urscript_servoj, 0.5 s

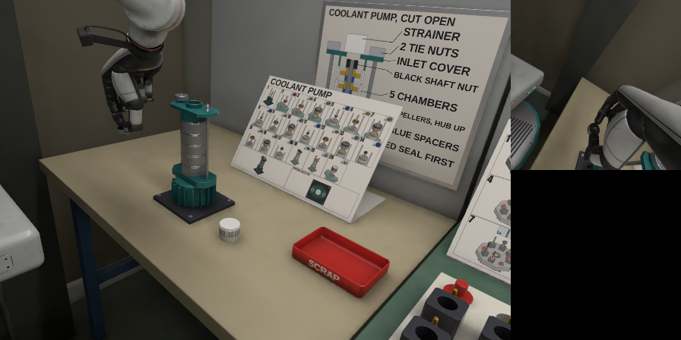R joints 21 -7 127 12 87 -144, 408 -1 192, 1 0 -100, 14 99 0, 11, tips 24 43 155, 25 86 157, 9 64 89, -15 61 79, -31 59 72. Torso joints 437. Base. Camera 46 -711 457, 68 61 -41, 69 -72 7
servoj([0.3736, -0.1166, 2.2089, 0.2145, 1.5262, -2.5204])
rq_move(234)
set_thumb([0.024, 0.043, 0.155])
set_index([0.025, 0.086, 0.157])
set_middle([0.009, 0.064, 0.089])
set_ring([-0.015, 0.061, 0.079])
set_little([-0.031, 0.059, 0.072])
set_torso([0.437])
set_base([0.000, 0.000, 0.0000])

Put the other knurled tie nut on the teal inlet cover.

servoj([0.4470, -0.0055, 1.9139, 0.0948, 1.7371, -2.5021])
rq_move(255)
set_thumb([0.026, 0.057, 0.149])
set_index([0.028, 0.073, 0.151])
set_little([-0.030, 0.059, 0.072])
set_base([0.000, 0.000, 0.0004])
